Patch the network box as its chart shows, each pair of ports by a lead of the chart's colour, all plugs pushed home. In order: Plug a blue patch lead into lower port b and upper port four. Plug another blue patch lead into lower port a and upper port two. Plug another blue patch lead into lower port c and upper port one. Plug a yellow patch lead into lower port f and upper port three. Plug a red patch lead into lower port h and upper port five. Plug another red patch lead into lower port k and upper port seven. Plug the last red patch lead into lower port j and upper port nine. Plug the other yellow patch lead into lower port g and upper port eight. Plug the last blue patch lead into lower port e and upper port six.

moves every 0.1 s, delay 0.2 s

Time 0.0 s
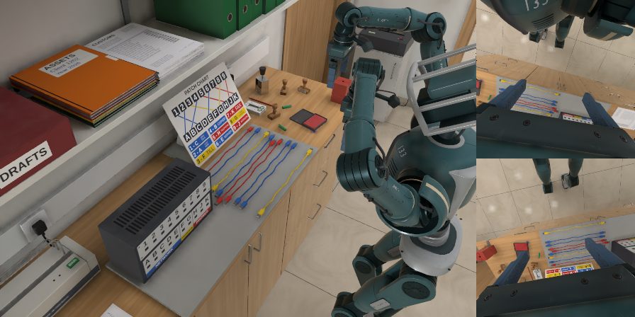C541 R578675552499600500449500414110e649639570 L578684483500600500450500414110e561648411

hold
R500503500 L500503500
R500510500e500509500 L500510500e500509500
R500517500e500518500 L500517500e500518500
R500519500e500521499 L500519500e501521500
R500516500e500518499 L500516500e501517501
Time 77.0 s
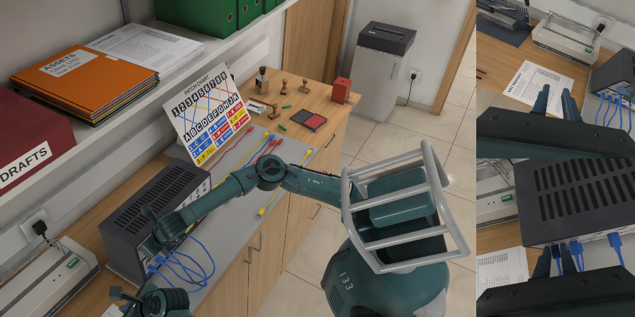C541 R430748432455585528554501584023e517694458 L426726371434570526536500593025e504682293

R500499501500500500500 L500500500500499500500
R505489497 L500500500500494501500
R512476494 L501500501500489501500
R523464494500501500500 L506499502500481499500
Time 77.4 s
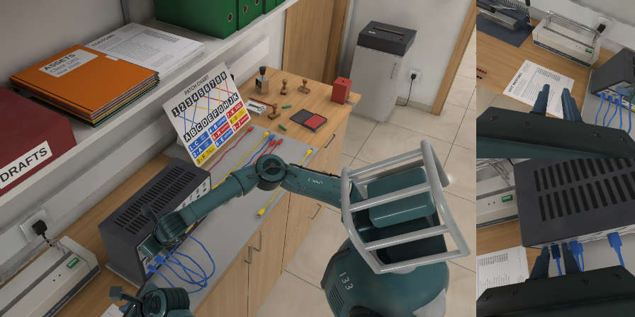C541 R430747432455585529554501584025e517694458 L426726370433570524534500594025e504682293

R533459499500503500500 L514500503500474498500
R540469516500506500500 L529500507500472496500e497479531
R545482533500509500500e526476540 L543501510500472495500
R547492544500510500500e530481544 L550501512500473494500
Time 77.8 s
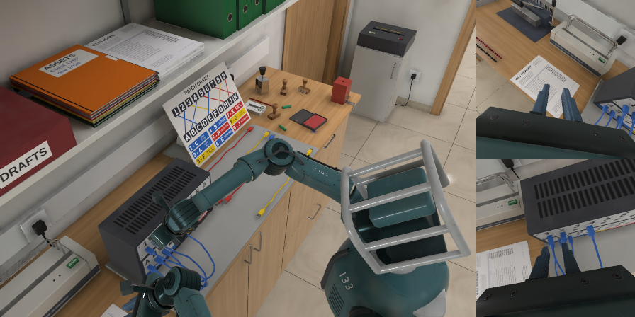C541 R441732431455584530557501582025e521684463 L431726371430572503504500600025e502678300

R546496547500511499500 L551501511501474493500
R545498546500511499500 L551501511502475493500
R545498546501511499500 L552502511503475493500
R544498546501511499500 L551502511504475494500
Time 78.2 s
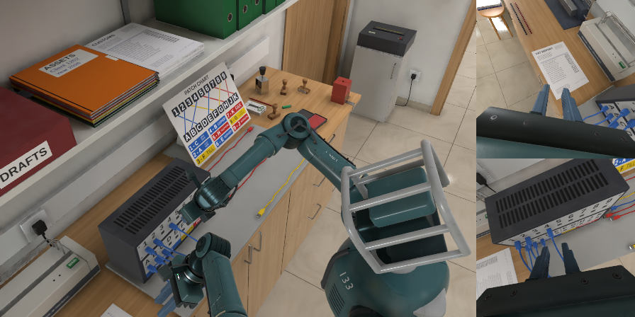C541 R461728450460584537569501573025e534676481 L452726376441578477464500593025e502669315

R541498542500510500500 L546501511504477494500e504491523
R532499533500507500500 L536501508503482495500
R521500522501505499500 L525501505502488497500
R510500511 L512501502501494498500
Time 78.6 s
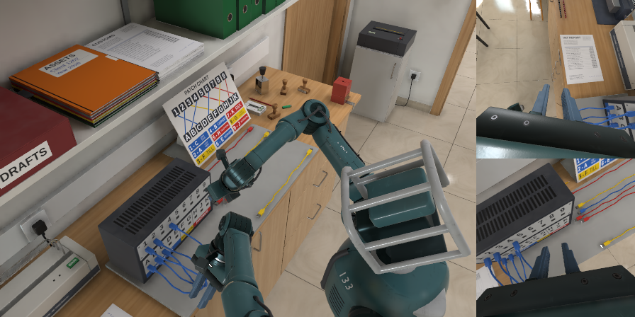C541 R480727469465583542578502562025e550676498 L473727380458583463433499574025e503665326

R503501503500501499500 L503501501
hold
hold
hold
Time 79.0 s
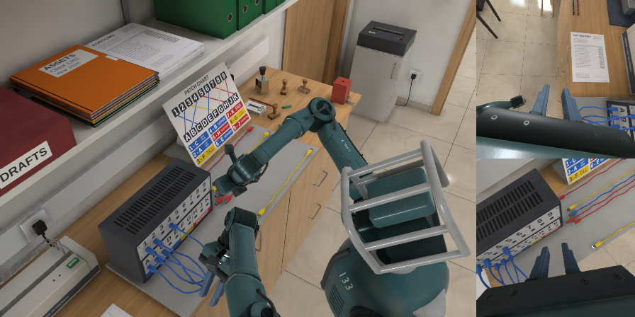C541 R484727473467584544580501560025e555677502 L478727381463584461427500569025e504664329

R500500500 B499498497
B498494493
B497489489
B496485484
B494481479
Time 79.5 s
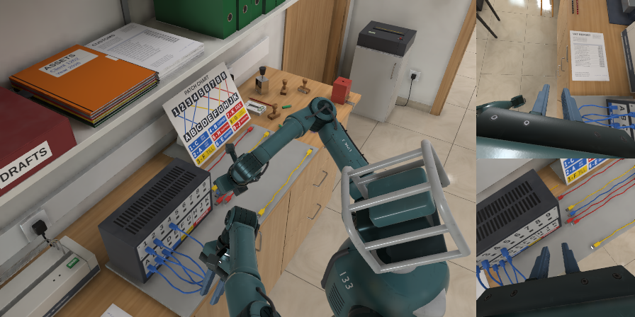C541 R485727475468584544581500559025e557677503 L478727383463585462428500570025e504664330

B493477475
B492474472
B491472469
B490469466
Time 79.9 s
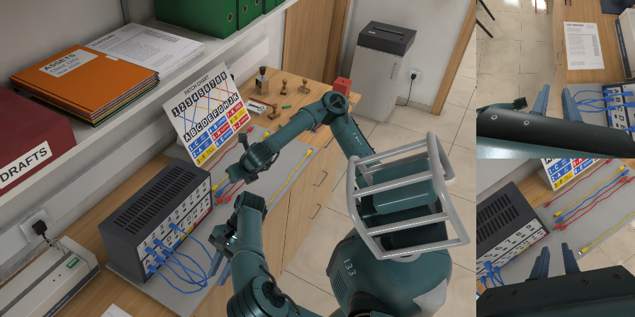C541 R495727489470584546584500553025e569677513 L483727397460585464433500574025e505664343

B489467463
B489465462
B488464461
B488464460
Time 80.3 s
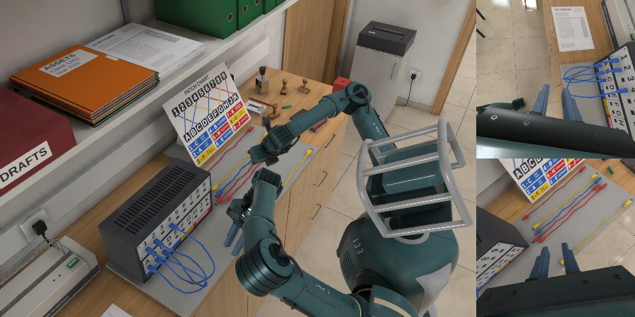C541 R515727510475584549590501544025e590677526 L493727420457584468441500581025e509664364

B488464459
B488464460
B489465461
B489466463
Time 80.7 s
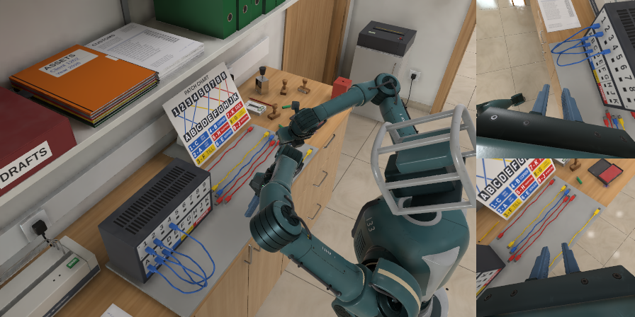C541 R540727532481584552594501533025e617677539 L507727446453584474451500587025e516664389

B490469466
B491472469
B492474471
B493477474
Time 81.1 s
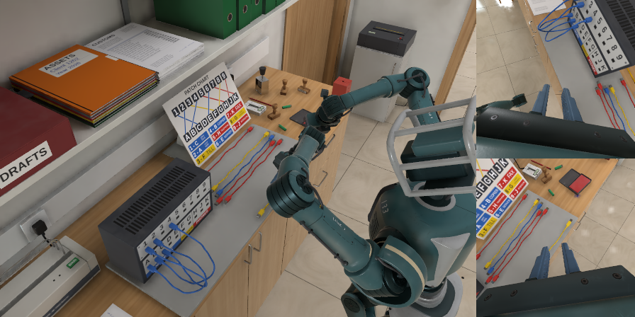C541 R566727550487584553598501522025e643677548 L524727469450584479462500592025e526664410

B494480478
L500500499 B495484483
B497489488
B498494493
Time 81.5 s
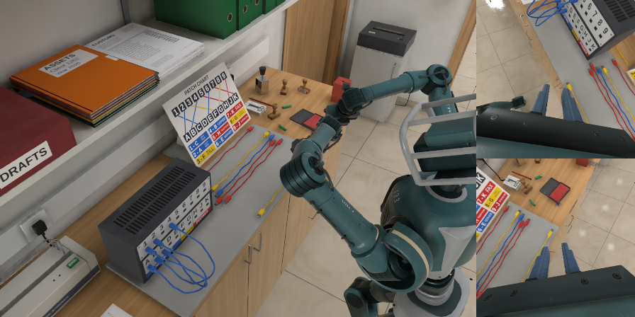C541 R585727561492584554599501514025e662677553 L536727483449584483469500595025e534664425

hold
hold
hold
hold
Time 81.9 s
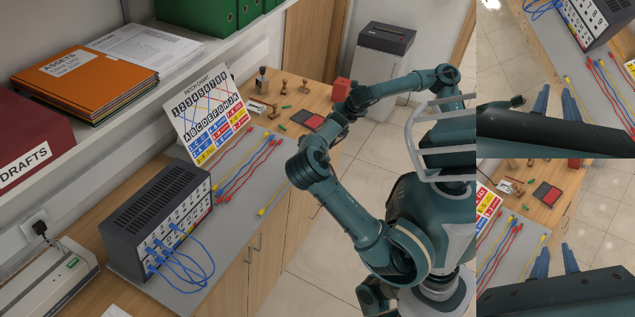C541 R591727564493584554599501511025e668677554 L541727487449584485472500596025e537664429

hold
hold
hold
hold
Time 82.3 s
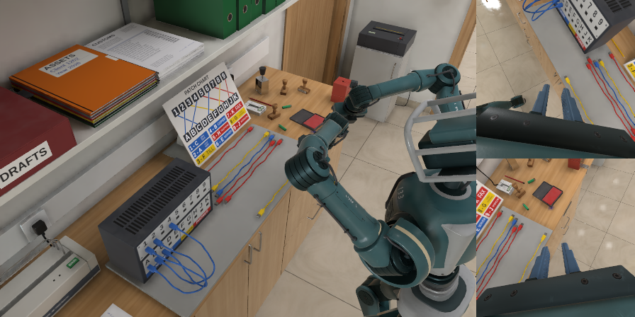C541 R591727564493584554599501511025e667677553 L540727487449584485472500596025e537664429

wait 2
R495510503500504500500 L496510504500496501500
R488521506500510500500 L490521509499490502500
R481533510499515500500 L484533515498485502500
R476540513499519500500 L481541518498481503500
R474544514500521500500 L480545519498479504500
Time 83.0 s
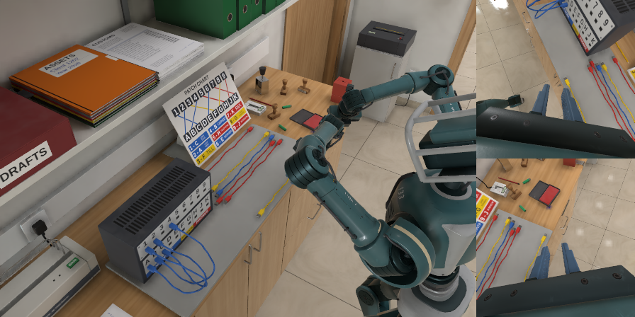C541 R588733566499584555600501501025e663678554 L538733490449583479462500592025e537666433

R474546514500521500500 L479547520498478504500
R474547514500521500500 L478547520498478503500
R474545513500521500500 L479546519497479503500
R478539511500518500500 L483540515497483503500
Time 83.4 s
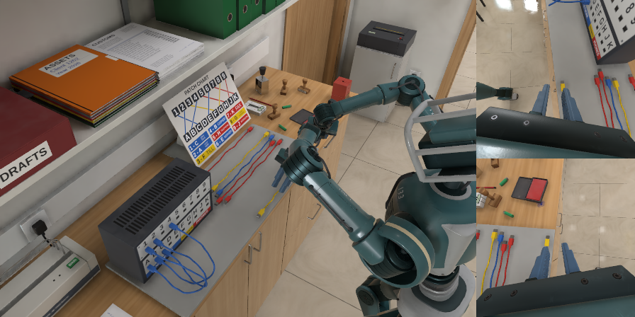C541 R576753572517584551595500469025e642687553 L528754498455580460434500575025e538680449

R484533509500514501500 L487534512498487502500
R491524505500508501500 L492525507500492501500
R496518502 L497518503500497501500
R498510501 L499510501
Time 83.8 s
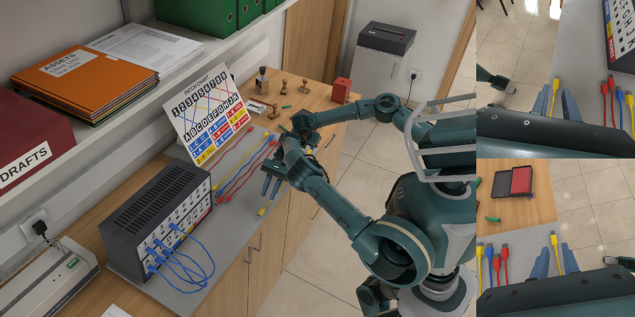C541 R567770576529585545584500446025e625702547 L522770505464577447418501557025e543700462

R499505501 L500506501
R500502500
hold
hold
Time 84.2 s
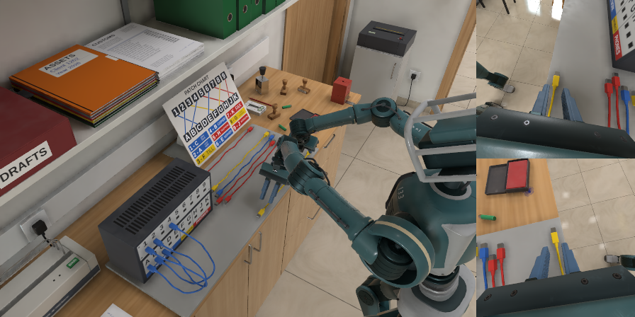C541 R567774577529585545584500446025e622705546 L521774505464576446417500556025e545705464

hold
R504504505 L496504494
R507509511 L492509488
R507511512 L491511487
R507511510500501500500 L493511489
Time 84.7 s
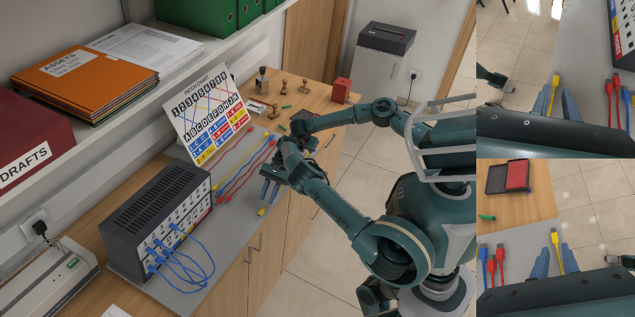C541 R567774578529585545584500446025e623706547 L521775504464576447417500556025e544705464

R506510507e503501501 L495509492
R503508504 L497508496
R501507502 L498508497
R501508502 L499508498
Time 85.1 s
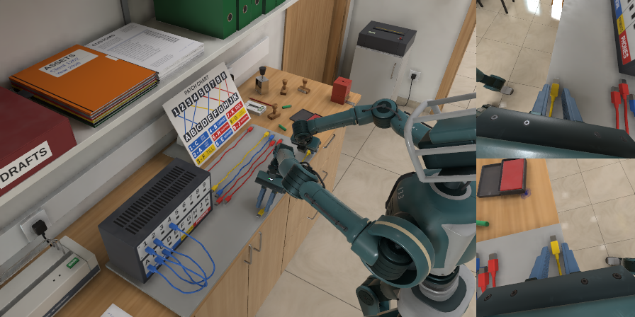C541 R570779582529585544584500445025e625708548 L517780500464576447417500556025e540706461

hold
L500501500
R500501500499500500475 L500500500500500500475
hold
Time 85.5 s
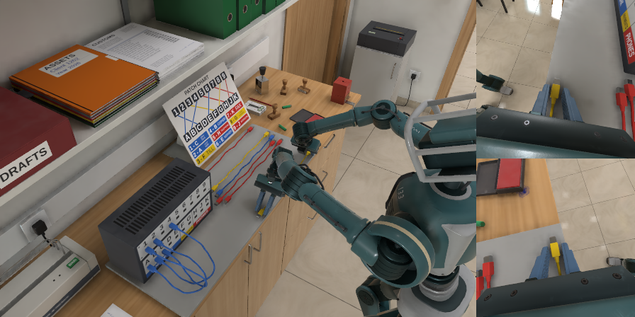C541 R571782583529585545584500445025e624709548 L517782499464577447417500556025e539707460

hold
R501501500500500500500
hold
hold
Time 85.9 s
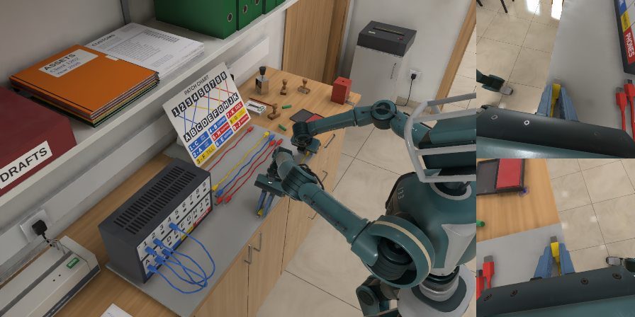C541 R571782583529585544584500445014e624709548 L517782499464577447417500556014e539707460

R501489499 L500488501
R501476499500498500500 L501473502500502500500
R504459500501494500500 L504457504500507500500
R509449499501489499500 L507448507499513500500
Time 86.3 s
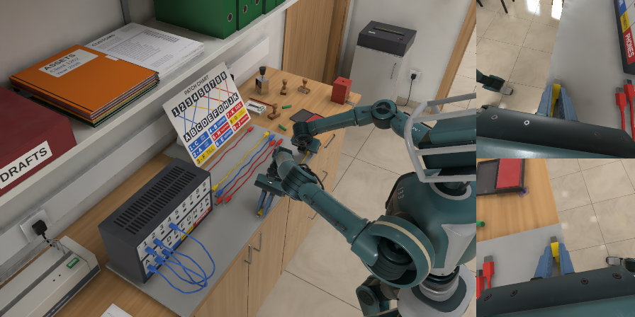C541 R571780583529585544584500445014e625708548 L517781499464576446417500556014e539706460

R513444499502484499500 L510444511498520501500
R517445499502481499500 L513444515498525502500
R518450497503478499500 L516449518498529503500
R517457496503476499500 L518457520499531503500e514464491
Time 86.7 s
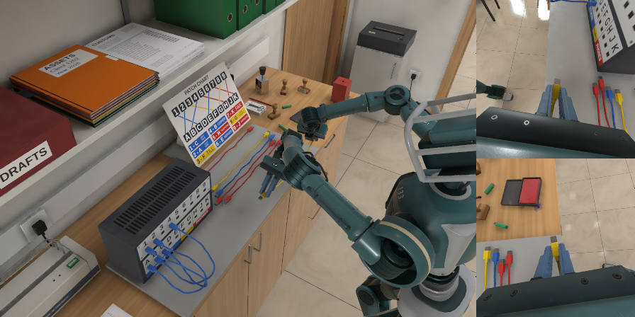C541 R574759582522584550592500460014e635694552 L519759502454576454430500571014e540691457

R515464494503475499500 L520465522499531503500
R515470493503475499500 L522470523499532503500
R513476492503475500500e541490501 L523476524500532503500
R511481491503475501500 L523480525500532503500
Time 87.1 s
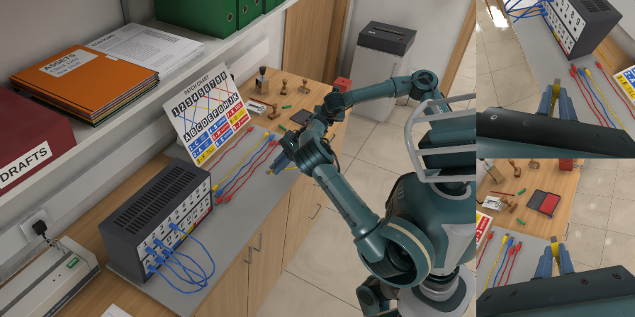C541 R582739580502581559600500496014e655682555 L527739511434572479469500595014e546675453

R510485490503475501500 L525485526500532503500
R509489490503476501500 L527489527501531503500
R508492490503476501500 L527491527502531503500
R507494490503478501500 L524494524502528502500
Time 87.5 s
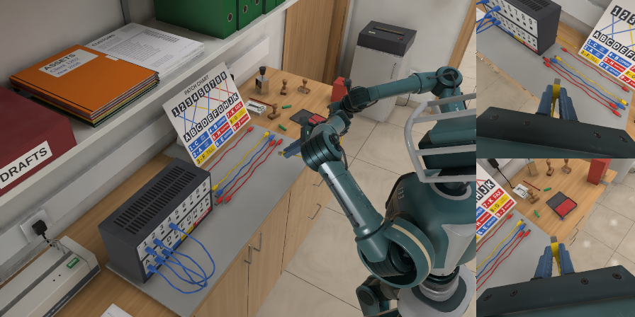C541 R588730576478578559594500534014e673681555 L539730522428568513519501598014e549667449

R505495493502483502500 L519496519501522502500
R503497495501489501500 L513497513501515501500
R501500497500494500500 L506498506501507500500
L501500501
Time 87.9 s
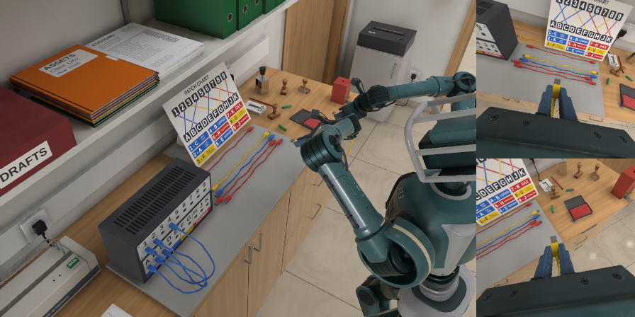C541 R591727572459574552578500562014e688686555 L549727532437565543557501582014e548666447

L500501500500500500500
hold
hold
hold
B500501500
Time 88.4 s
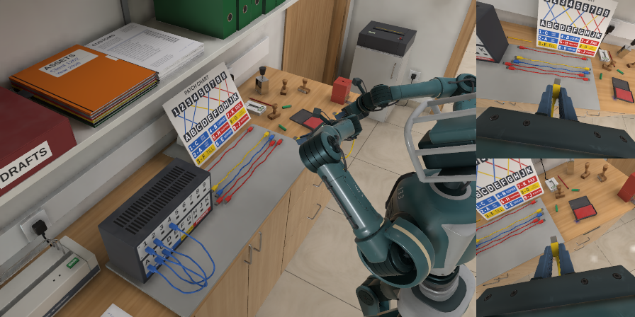C541 R591727571456574550575500566014e690687555 L551727533440565547562500578014e547666446

B500504501
B501507502
B501510503
B501514504
B501518505
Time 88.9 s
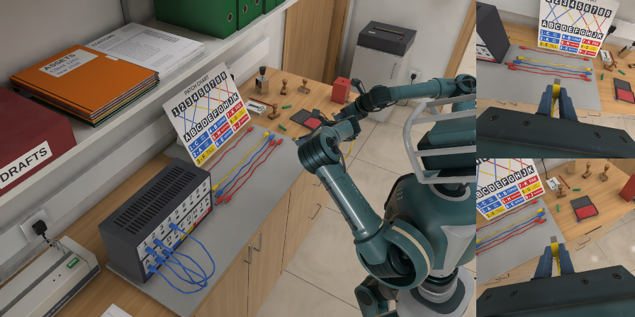C541 R589727570456574550575500567014e688687554 L549727532440565547562500579014e546666445

B501521506
B501524507
B501527507
R500499500 B502529508
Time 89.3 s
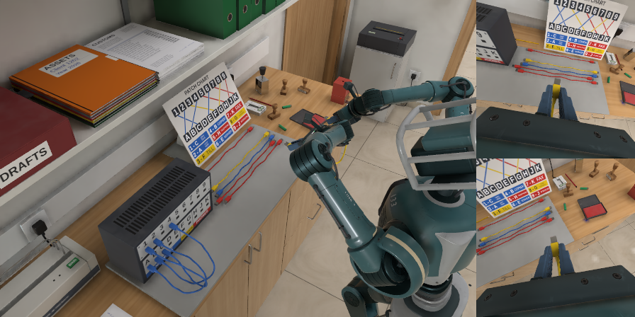C541 R581727563455574549574500568014e681687550 L541727525439565546560500580014e540666438

B502530509
B502533510
B502535510
B502536510
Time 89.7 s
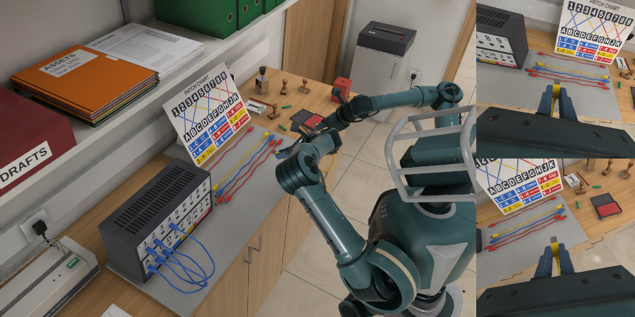C541 R568727553454574548572500570014e669687542 L529727513438565544558500581014e531666427

B502537510
B502537510
B502538511
B502538511
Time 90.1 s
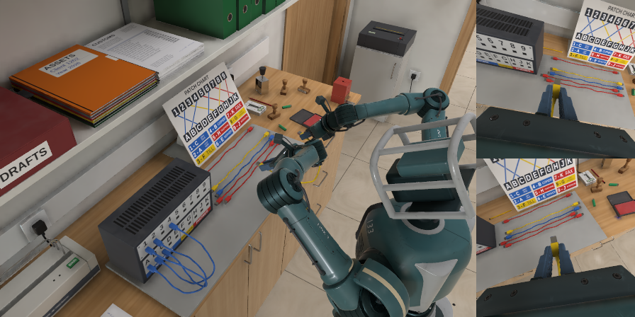C541 R552727539452574547570500572014e654687532 L515727498437565542556500583014e520666413

B502537510
B501536510
B501535510
B502534510
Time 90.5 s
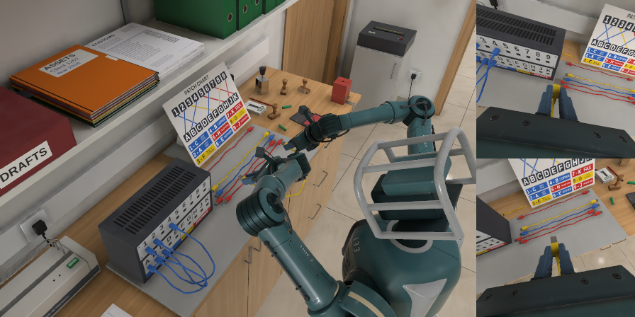C541 R537727525451574545567500574014e638687521 L501727482435565540553500585014e508666397

B502532509
B502531508
B502528508
B501525507
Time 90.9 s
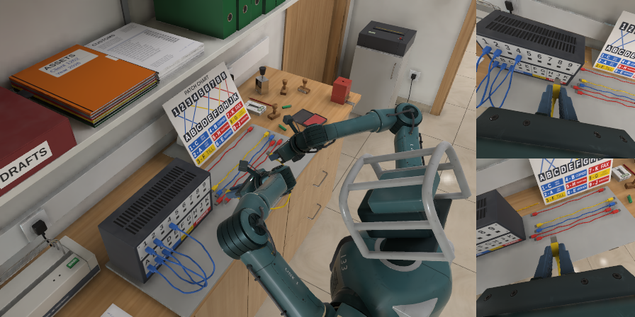C541 R523727512449574544565500576014e625687510 L489727468434565538550500586014e499666383

B501522506
B501519506
B501516505
B501513503
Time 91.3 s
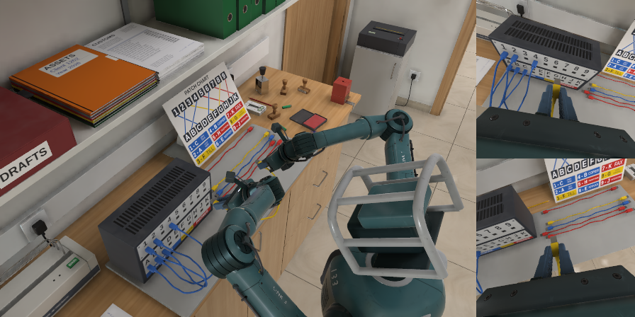C541 R514727502448574543563500577014e615687502 L481727457433565537549500587014e491666372

B501509502
B500505502
hold
hold
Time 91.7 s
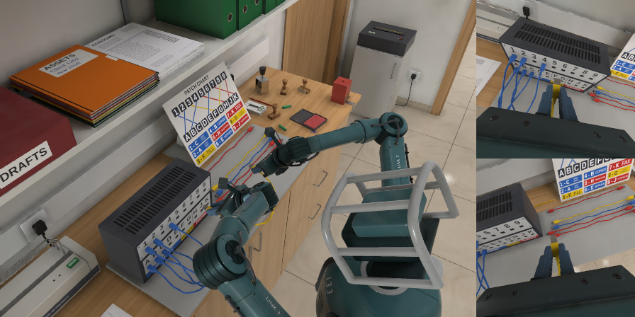C541 R509727497448574542563500578014e610687498 L476727452433565536548500588014e488666366

hold
hold
hold
hold
hold
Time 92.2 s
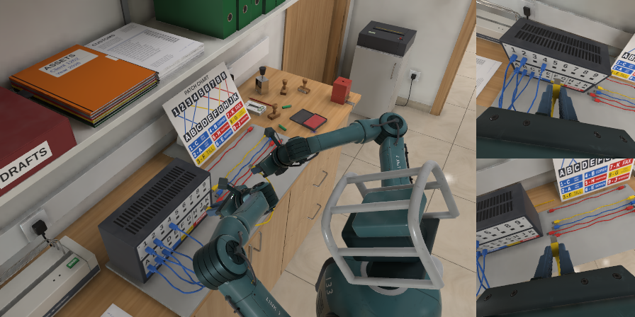C541 R509727497448574542562500578014e609687497 L476727452433565536548500588014e488666366

hold
R499502499500499500500 L497511502499501499500
R498505498 L493523505498502497500
R496508498500498500500 L488536508498503496500
R495510497500497500500 L484545510497503495500
R495510496500496500500 L483550510497503494500
